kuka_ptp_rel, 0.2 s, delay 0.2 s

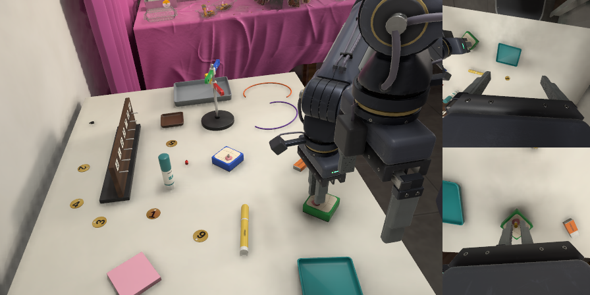R joints 46 40 58 114 -62 65 -140, 411 -233 49, 0 0 -100, 11 -99 0, 16. L joints -40 33 -4 75 -14 85 39, 446 -6 269, 0 0 -100, 0 100 0, 110. Torso joints 424. Base. Camera 644 296 598, -7 -80 -59, -99 14 -8

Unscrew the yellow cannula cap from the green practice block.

R: PTP_REL {A1 -1.82, A2 -1.61, A3 -2.84, A4 -0.16, A5 1.94, A6 -1.71, A7 19.81}
L: PTP_REL {A1 -0.02, A2 0.00, A3 0.00, A4 -0.11, A5 0.00, A6 0.12, A7 -0.01}
